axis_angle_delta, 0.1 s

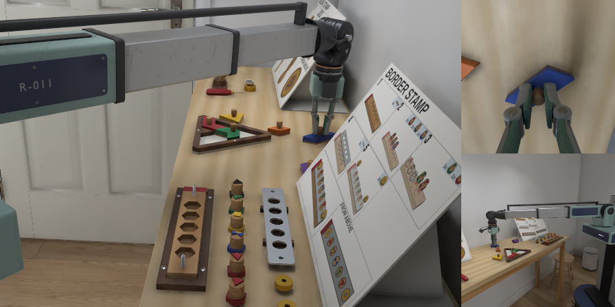R 957 -72 35, 0 0 -100, 64 -77 0, 13. Base. Camera -107 -670 502, 70 58 -42, 65 -75 5

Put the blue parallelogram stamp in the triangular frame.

position: 0.0 0.0 1.1; gripper: 0.0
base: 0.0 0.0 0.0
